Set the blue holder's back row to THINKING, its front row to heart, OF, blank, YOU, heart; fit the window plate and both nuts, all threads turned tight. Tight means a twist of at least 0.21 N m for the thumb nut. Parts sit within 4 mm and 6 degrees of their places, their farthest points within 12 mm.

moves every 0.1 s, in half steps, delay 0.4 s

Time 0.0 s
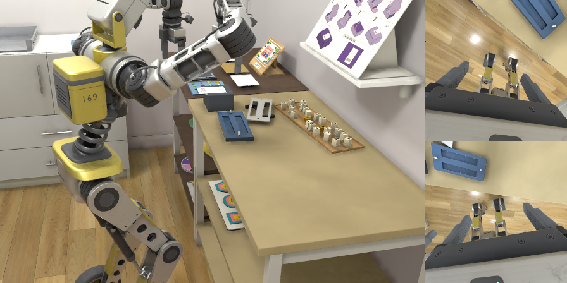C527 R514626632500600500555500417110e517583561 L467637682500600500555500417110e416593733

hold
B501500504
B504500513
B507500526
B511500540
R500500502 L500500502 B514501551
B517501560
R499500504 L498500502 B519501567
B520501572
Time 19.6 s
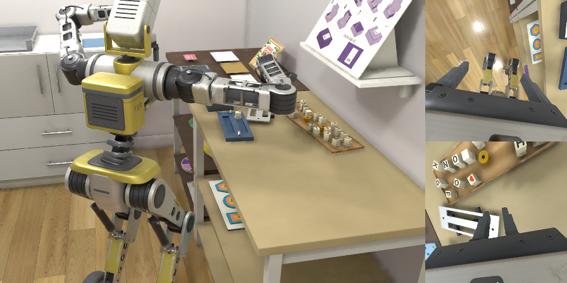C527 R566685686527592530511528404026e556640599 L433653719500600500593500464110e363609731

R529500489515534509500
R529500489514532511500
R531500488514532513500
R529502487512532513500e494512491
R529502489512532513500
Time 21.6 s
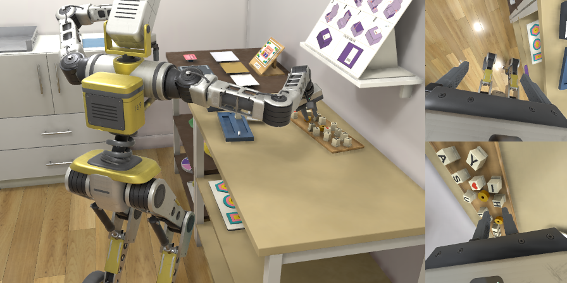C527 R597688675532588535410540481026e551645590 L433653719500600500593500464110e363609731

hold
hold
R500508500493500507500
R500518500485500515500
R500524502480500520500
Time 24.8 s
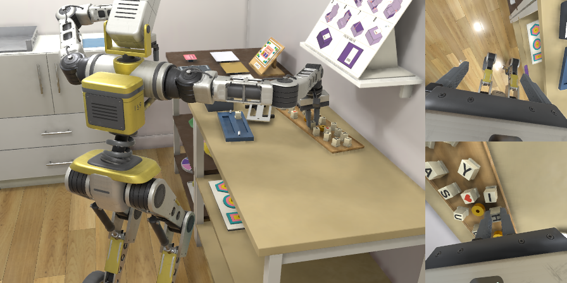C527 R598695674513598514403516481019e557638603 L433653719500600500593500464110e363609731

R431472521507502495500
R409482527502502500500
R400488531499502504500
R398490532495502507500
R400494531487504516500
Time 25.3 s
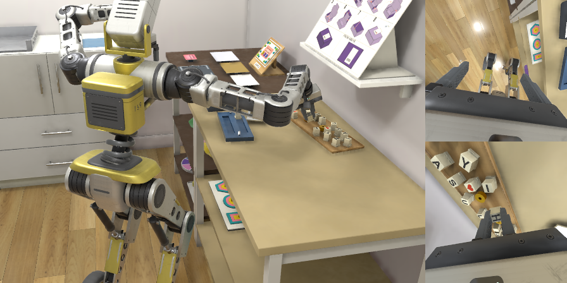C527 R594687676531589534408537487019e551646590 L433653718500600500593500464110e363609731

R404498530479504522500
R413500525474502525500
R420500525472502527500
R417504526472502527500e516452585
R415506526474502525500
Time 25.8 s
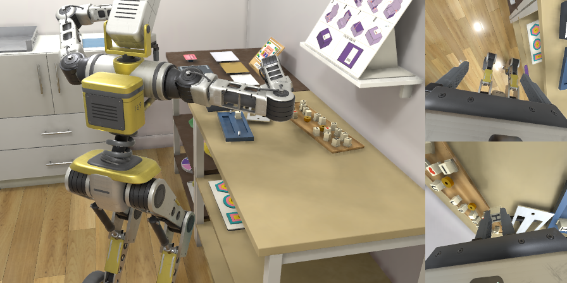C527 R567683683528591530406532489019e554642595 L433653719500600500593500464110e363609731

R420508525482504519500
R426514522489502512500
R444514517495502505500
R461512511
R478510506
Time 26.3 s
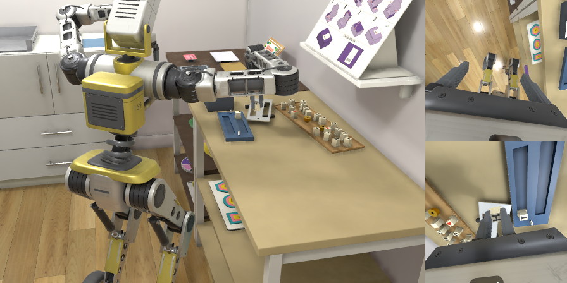C527 R544684691505600505401506486019e560630618 L433653719500600500593500464110e363609731

R489508504
R495506503
hold
hold
hold
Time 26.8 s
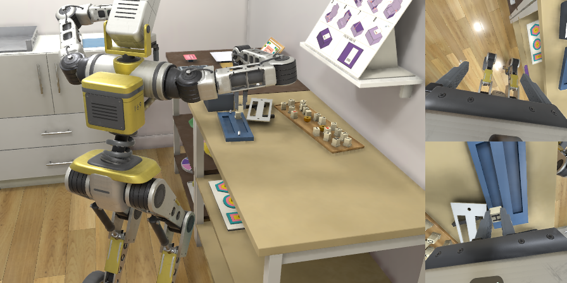C527 R530687694500600500401500488019e559627629 L433653719500600500593500464110e363609731

R500514500
R500530500
R500532500
R500526502
R500522502
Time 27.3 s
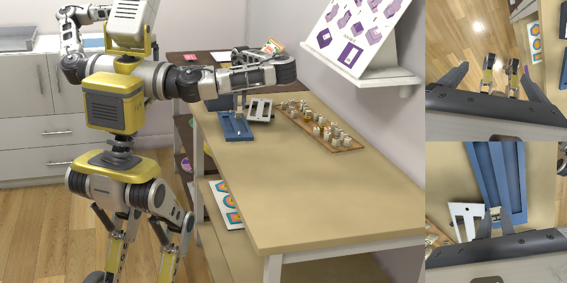C527 R530688695500600500401500488019e559627629 L433653719500600500593500464110e363609731

R501518504
R500512502
R500506502
hold
R500502500
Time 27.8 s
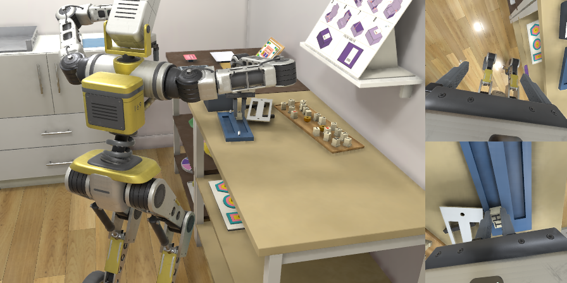C527 R530696695500600500401500488019e560629630 L433653719500600500593500464110e363609731

hold
R500500500
R500500500500500500511
hold
hold
hold
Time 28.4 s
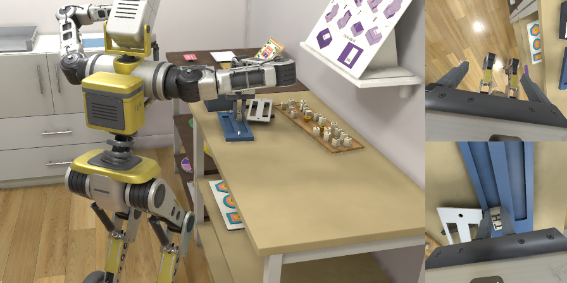C527 R530697695500600500401500488019e560630631 L433653719500600500593500464110e363609731

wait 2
R502482500e498488498
R507464495500502500500
R530464482502508500500
R558474467506516501500
R580482457509520498500
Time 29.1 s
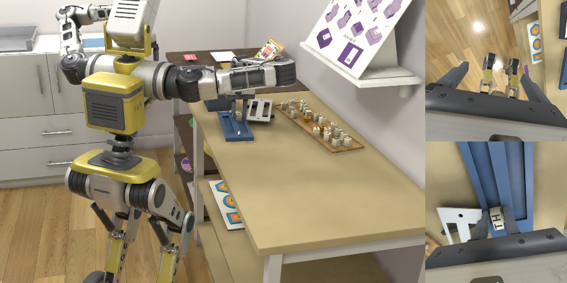C527 R530697695500600500401500488030e560630631 L433653719500600500593500464110e363609731

R591486451511522494500
R596488448514526491500
R598490446516526489500
R598492446519524486500
R598494446520524484500
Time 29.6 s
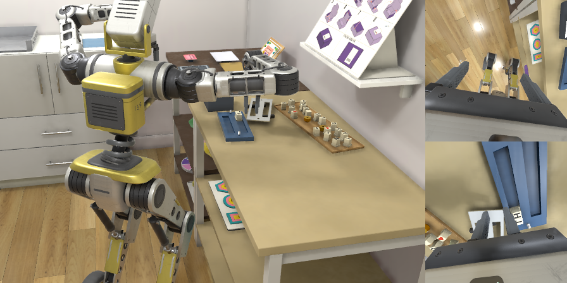C527 R543689688501600505400501500030e560632617 L433653719500600500593500464110e363609731

R598496448522524482500e463546431
R598498450524524482500e460550437
R596498450526524483500e458546445
R596498450526522481500e458538453
R598500448526522483500e463532462
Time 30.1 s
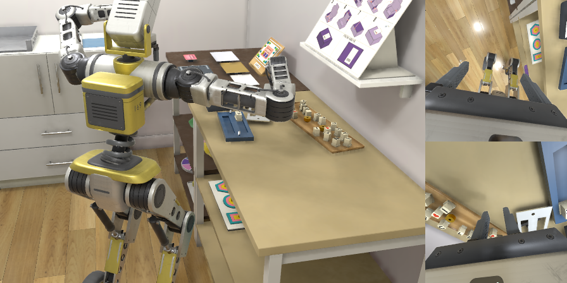C527 R570687673516596521404510525030e553643593 L433653719500600500593500464110e363609731

R598502446526522485500e467530471
R599502444523522486500e473530480
R595504446523522488500e482522488
R584506449518520493500e491516496
R570504457515516497500
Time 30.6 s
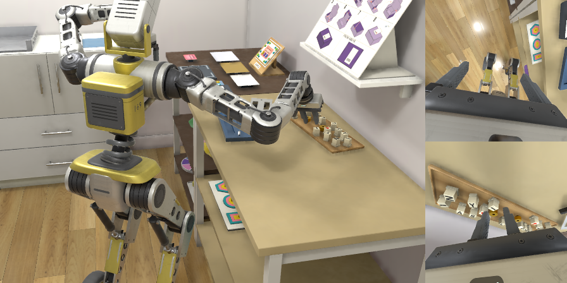C527 R597687659536585538414516548030e542654579 L433653719500600500593500464110e363609731

R551502469511512498500
R535504476507508497500
R524504484504506499500
R514504491
hold
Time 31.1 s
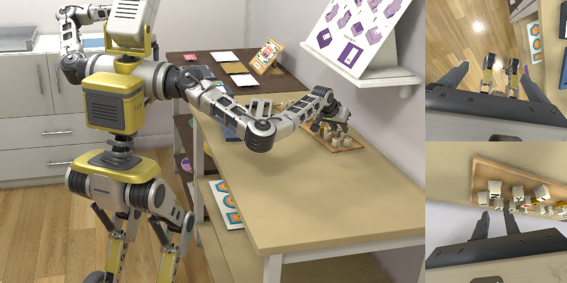C527 R620688646549575544425511565030e538660576 L433653719500600500593500464110e363609731

hold
hold
R500510498495500507500
R500518498487498516500
R500524500484498521500
R500524500481500525500e536476536
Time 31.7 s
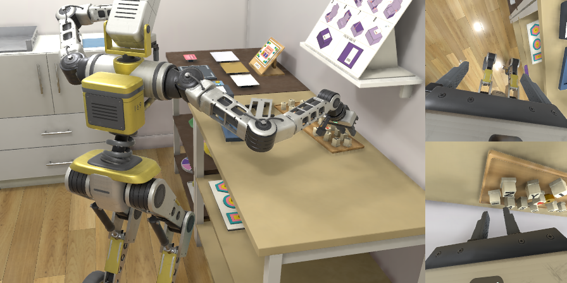C527 R624688643551574544427510568030e539660576 L433653719500600500593500464110e363609731

R500522500480500529500e538470542
R500516502480500529500
R500512500481500525500
R500508500484500521500
R500510500489500516500
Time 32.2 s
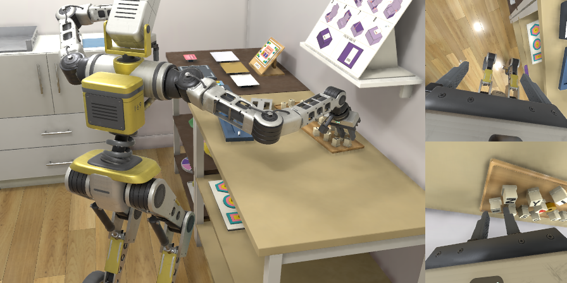C527 R624693643539585535425507566030e545655582 L433653719500600500593500464110e363609731

R500512500494500511500
R500510498497500505500
hold
R500500500
hold
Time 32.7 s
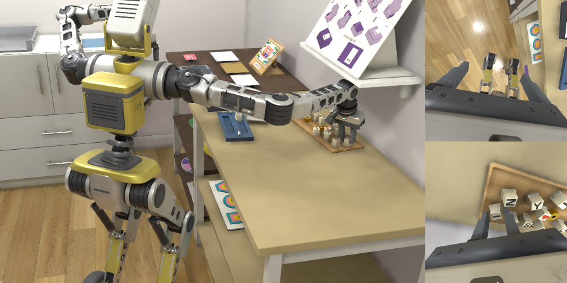C527 R625697643519596521425501566030e553645593 L433653719500600500593500464110e363609731

R500500500500500500480
hold
hold
hold
hold
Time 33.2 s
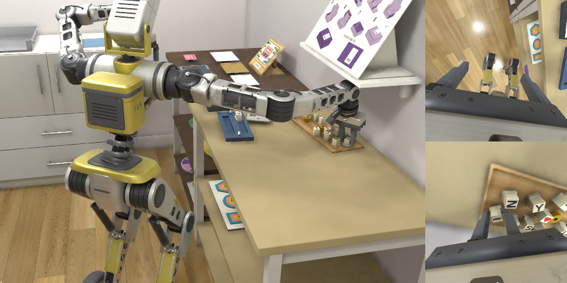C527 R625698643517597520425500566028e554644594 L433653719500600500593500464110e363609731

hold
R500494500503500496500
R500488500506500491500
R500488500511500484500
R500488500515500478500
R500486500519500475500
R500482500522500472500e458546453
R500476500523500468500e456550456
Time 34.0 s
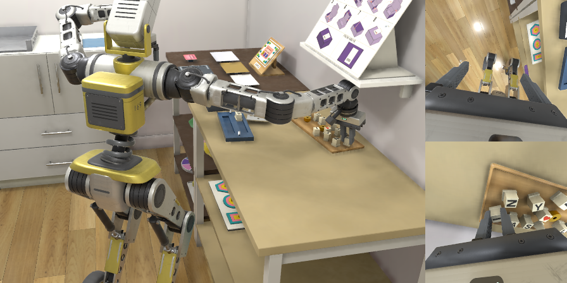C527 R624697643520596522424501566019e553645592 L433653719500600500593500464110e363609731

R495470503522500470500
R477468512515496476500
R456468524506490483500
R429480537496482489500e475514481
R409492547491478494500e477514483
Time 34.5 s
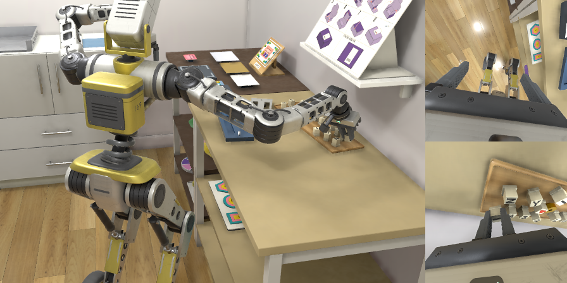C527 R624691643545580539426508567019e541658578 L433653719500600500593500464110e363609731

R400500551491478496500e481506484
R398504551489478496500e488498487
R398504551486476499500e499488494
R400504551483476505500e515482507
R400504551479476512500e533472521
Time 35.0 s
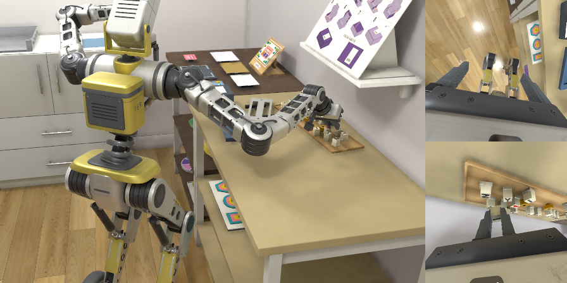C527 R610686650549574546420517558019e535662573 L433653719500600500593500464110e363609731

R400502549478476518500e543470531
R403500548478476520500e550464545
R407498547478476520500e553458551
R407500549477476522500e555456562
R405498548479476522500e551458569
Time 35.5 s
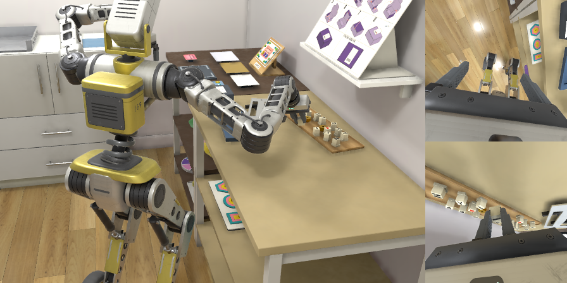C527 R582686664538581545410522536019e537658574 L433653719500600500593500464110e363609731

R402498550484474519500
R402498550488474518500
R412500543491478513500
R425502536496482507500
R443506527500486502500
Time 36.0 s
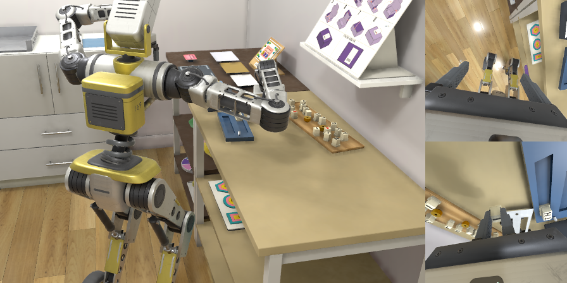C527 R556686677512594532401509511019e551647589 L433653719500600500593500464110e363609731

R461506521502490500500
R477506514502492500500
R486506507
hold
hold
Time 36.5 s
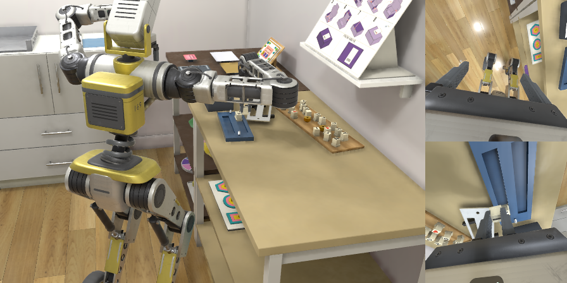C527 R534687688498597525400500492019e558636605 L433653719500600500593500464110e363609731

hold
R502516500
R502530502
R500532502
R500528502
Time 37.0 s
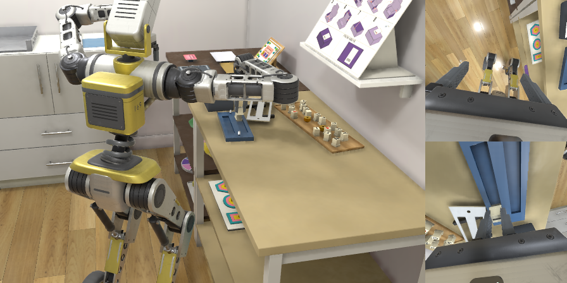C527 R530688690497596526401500488019e559635608 L433653719500600500593500464110e363609731

R500522502
R500516502
R500510502
R500508502
hold
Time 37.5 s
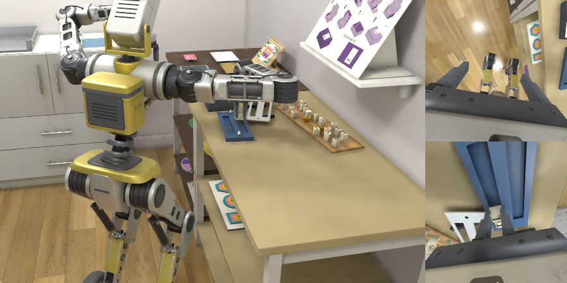C527 R530695690497596526401500488019e559636609 L433653719500600500593500464110e363609731

hold
R500500500
hold
R500500500500500500511
hold
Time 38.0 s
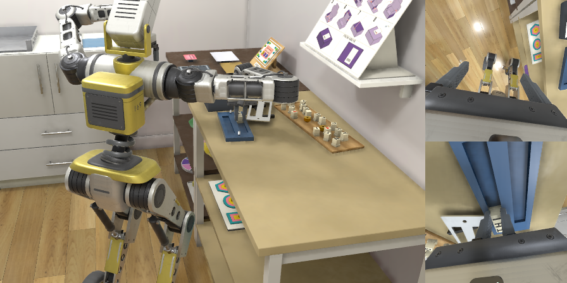C527 R530697691497596526401500488019e559636610 L433653719500600500593500464110e363609731

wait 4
R500484500
R505468497498502500500
R526464485496510501500
R553470472496518499500
R573480460496526497500
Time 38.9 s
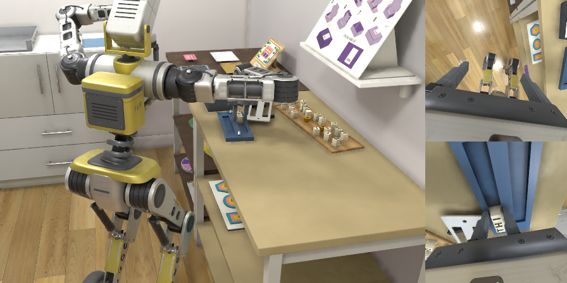C527 R530697691497597526401500488030e559636610 L433653719500600500593500464110e363609731

R585486454497532495500
R589488451499532494500e475536444
R589492451502532492500
R589494453506532491500
R587496452506532489500
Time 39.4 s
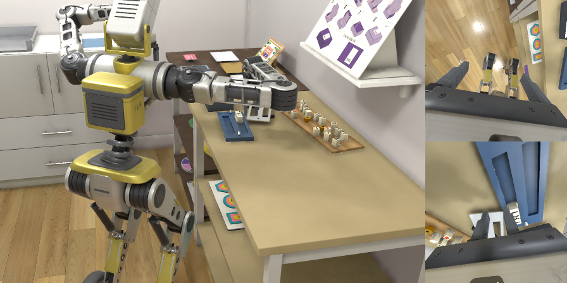C527 R543689684502597523400501504030e557638602 L433653719500600500593500464110e363609731

R585496454509532487500
R584498456511532488500e473526464
R584498456514532491500e472530468
R584500456516530491500e473526472
R585502454516530493500e476522477
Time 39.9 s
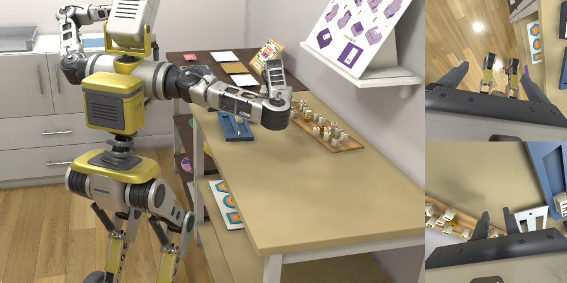C527 R567687671517595525406508534030e550647588 L433653719500600500593500464110e363609731

R585502452515530497500e481520484
R586502450515530499500e486514489
R584506449514530501500e493508495
R575506454511528504500e498506500
R561504459507522505500e503502505
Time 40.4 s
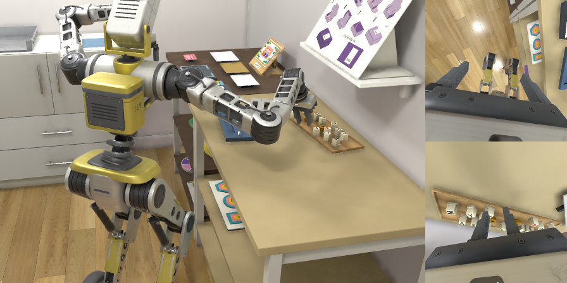C527 R590687658532590530421507561030e543654579 L433653719500600500593500464110e363609731

R545504468505516505500
R531504478503512505500
R519502486502508502500
R512500490
R505500495500502500500
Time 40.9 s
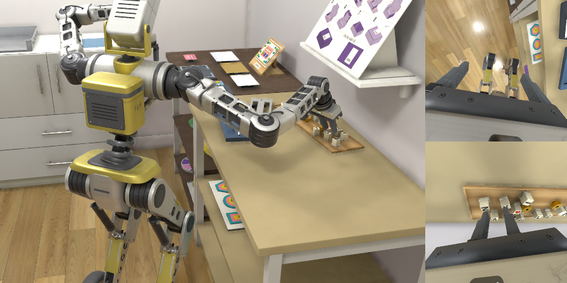C527 R610688646536588531438498578030e541657578 L433653719500600500593500464110e363609731

hold
hold
R500510500494502509500
R500518500488504518500
R500522502484502521500
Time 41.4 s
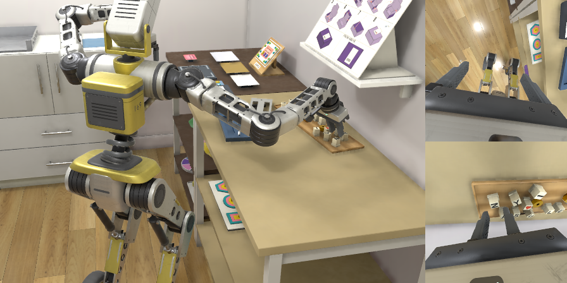C527 R614689643536588531442495582030e542656579 L433653719500600500593500464110e363609731

R500524500479500524500
R500522500478500526500
R500518500478500526500
R498512500479500524500
R498508500482500521500
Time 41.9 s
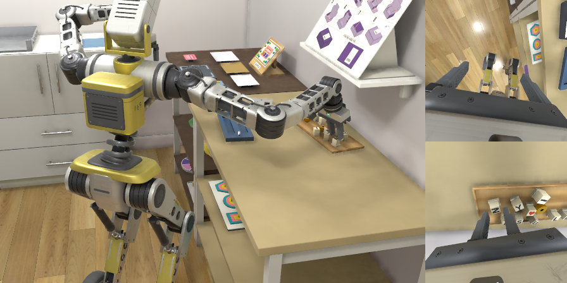C527 R614693643524595521444496583030e546652583 L433653719500600500593500464110e363609731

R500508500487500514500
R502512500492500509500
hold
R500502500
hold
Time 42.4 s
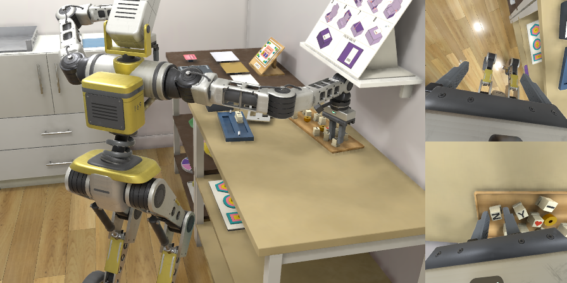C527 R614697643503600503445499583030e555642596 L433653719500600500593500464110e363609731

hold
R500500500500500500480
hold
hold
hold
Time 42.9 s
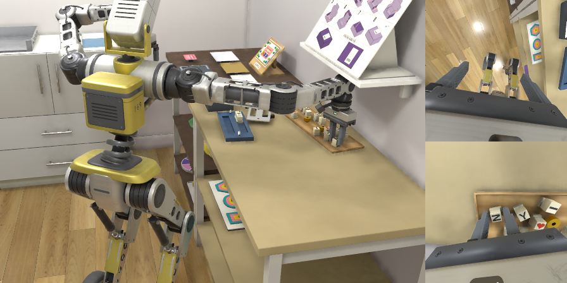C527 R614698643500600500445500583030e556640599 L433653719500600500593500464110e363609731

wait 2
R500494500503500496500
R500488500505500493500
R500488500511500486500
R500490500516500481500e477536454
R500488500521500476500
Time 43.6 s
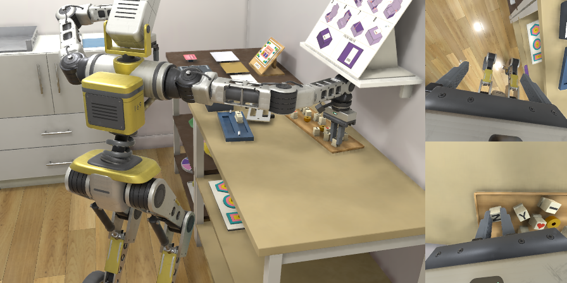C527 R614698643500600500445500583019e556640599 L433653719500600500593500464110e363609731

R500484500524500474500
R500476500526500473500
R497472504524500472500
R477478512515492476500
R453484523504482482500e473524474
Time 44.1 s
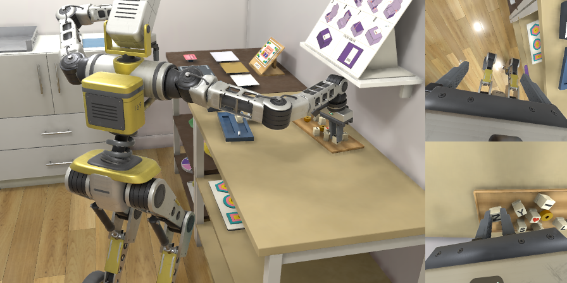C527 R614694643517597515445497583019e551647589 L433653719500600500593500464110e363609731

R429488537494476491500e483514484
R416492544486470497500e498496498
R411494545479468502500e511484506
R411492545478470506500e521480518
R416492544478470508500e527478528
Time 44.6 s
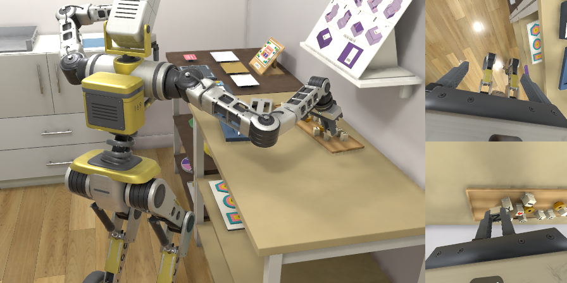C527 R604688648535589530435500576019e541657578 L433653718500600500593500464110e363609731

R418492543478470510500
R420490541479470512500
R421490539481470514500
R420492541481470513500
R420494541481470513500
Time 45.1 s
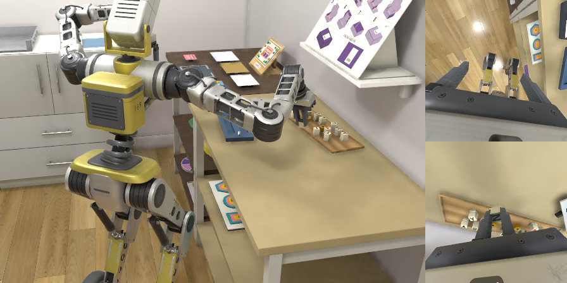C527 R583686658525595521417509556019e544653581 L433653719500600500593500464110e363609731

R418496543483470513500
R416498542487468514500
R413500546489466512500
R411504545492466511500
R418508541495470507500
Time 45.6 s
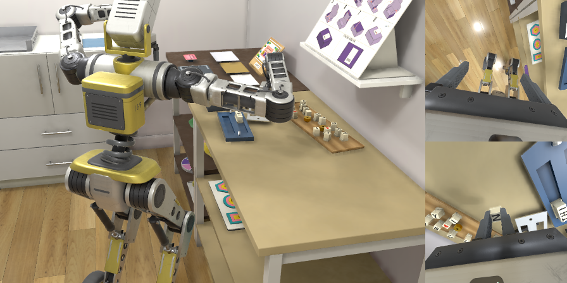C527 R561684670510599508404507528019e553643593 L433653719500600500593500464110e363609731

R432510535497474504500e509470557
R450510527500480502500
R464510519500486500500
R477512512500492500500
R488508508502496500500
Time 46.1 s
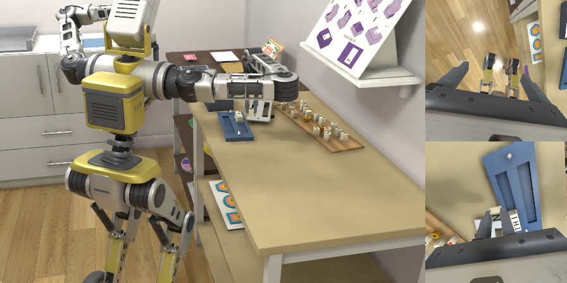C527 R538685681500600500400500498019e559634610 L433653719500600500593500464110e363609731

hold
R500502500500498500500
hold
hold
R500514500
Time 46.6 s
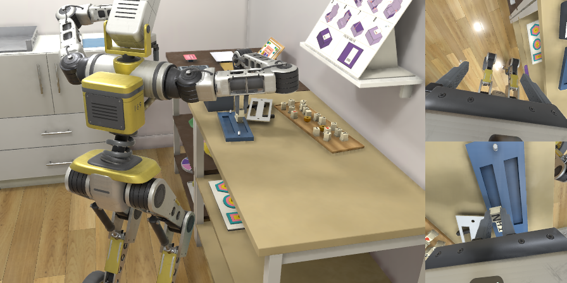C527 R531688685500600500401500488019e560630619 L433653719500600500593500464110e363609731

R500530500
R500532502
R500526502
R500520502
R502516502
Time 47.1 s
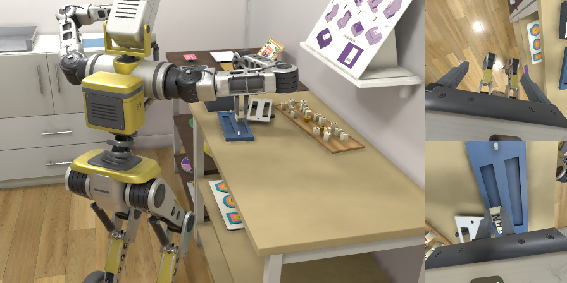C527 R531690685500600500401500488019e560631619 L433653719500600500593500464110e363609731

R500512502
R500508502
hold
hold
hold
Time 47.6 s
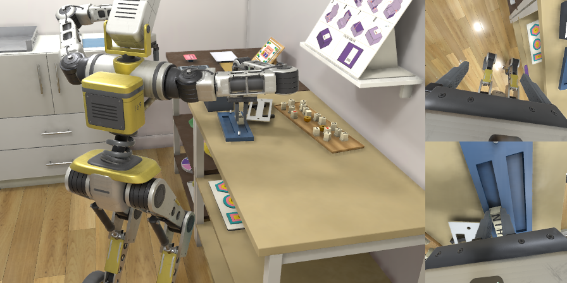C527 R531696686500600500401500488019e560632620 L433653719500600500593500464110e363609731

R500500500500500500510
R500500500500500500507
hold
hold
hold
hold
